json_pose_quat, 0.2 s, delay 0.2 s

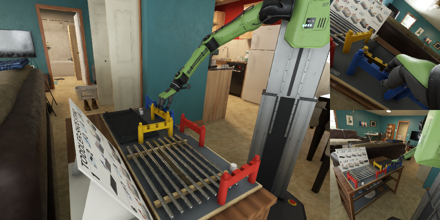R 264 -623 81, 10 -5 -99, 87 -49 11, 12, tips 15 40 125, 22 68 127, 3 66 130, -10 40 66. Base. Camera 1119 -129 441, -81 -47 -34, -51 86 3
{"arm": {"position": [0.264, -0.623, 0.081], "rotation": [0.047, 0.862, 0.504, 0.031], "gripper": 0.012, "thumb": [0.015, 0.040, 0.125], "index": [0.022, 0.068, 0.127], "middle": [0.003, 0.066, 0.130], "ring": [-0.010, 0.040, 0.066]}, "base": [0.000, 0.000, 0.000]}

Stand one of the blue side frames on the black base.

{"arm": {"position": [0.264, -0.622, 0.120], "rotation": [0.046, 0.862, 0.504, 0.031], "gripper": 0.000, "thumb": [0.017, 0.064, 0.114], "index": [0.021, 0.054, 0.123], "middle": [0.004, 0.055, 0.127], "ring": [-0.010, 0.040, 0.067]}, "base": [0.000, 0.000, 0.001]}
